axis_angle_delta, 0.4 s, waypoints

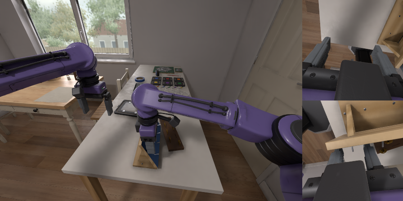R 435 39 983, 0 -10 -100, 100 -1 0, 46. L 502 272 1077, 0 0 -100, 0 -100 0, 94. Base. Camera 139 10 1367, 85 9 -53, 11 -99 0

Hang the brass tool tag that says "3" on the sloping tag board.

right position: 0.3 -3.0 1.6; rotation: 0.72 0.08 0.69 0.3; gripper: 4.9
left position: 0.0 0.0 0.0
base: 0.0 0.0 0.0
